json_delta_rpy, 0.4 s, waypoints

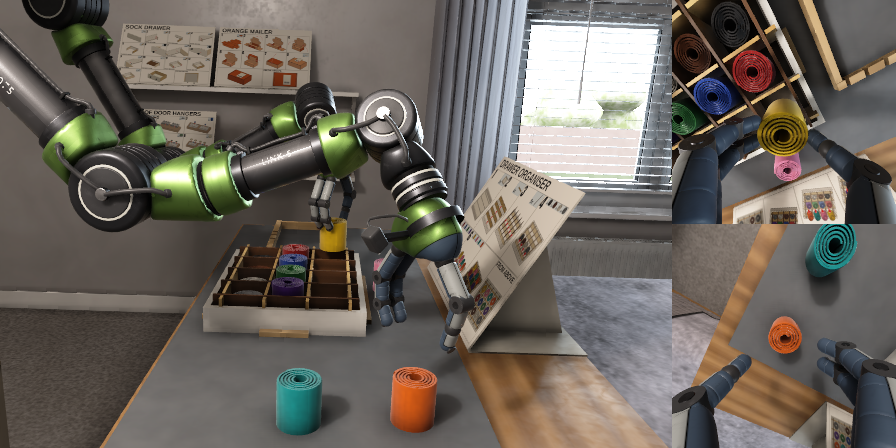R 718 -343 137, 0 0 -100, -60 80 0, 72, tips 0 -45 145, 12 44 147, -12 44 147. L 617 172 138, 1 0 -100, 57 82 0, 48, tips 0 33 145, 12 -32 146, -12 -32 147. Base. Camera 607 -985 415, 1 97 -24, 100 0 4

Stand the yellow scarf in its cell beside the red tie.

{"right": {"position": {"x": 0.4, "y": 0.3, "z": -0.1}, "thumb": {"thumb_x": 0.0, "thumb_y": -0.3, "thumb_z": 0.0}, "index": {"index_x": 0.0, "index_y": 0.4, "index_z": 0.0}, "middle": {"middle_x": 0.0, "middle_y": -0.1, "middle_z": 0.0}}, "left": {"position": {"x": -6.3, "y": -4.0, "z": -6.1}, "rotation": {"roll": 0.2, "pitch": 0.5, "yaw": -0.3}, "grip": 0.26, "thumb": {"thumb_x": 0.0, "thumb_y": -14.3, "thumb_z": -3.5}, "index": {"index_x": 0.0, "index_y": 12.8, "index_z": -2.8}, "middle": {"middle_x": 0.0, "middle_y": 13.8, "middle_z": -2.9}}, "base": {"forward": 0.1, "left": 0.0, "turn_left": 0.0}}
